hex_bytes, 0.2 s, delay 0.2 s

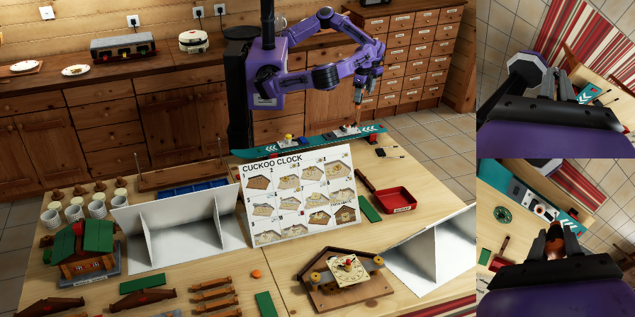R 500 850 1673, -3 100 3, 50 -1 87, 33. L 617 910 1888, 0 100 0, 57 0 -82, 12. Base. Camera 1078, -4 57 82, 100 6 0

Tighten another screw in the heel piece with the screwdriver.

8017F88037C37FEDB4FEE800800800800800800FFF800800800
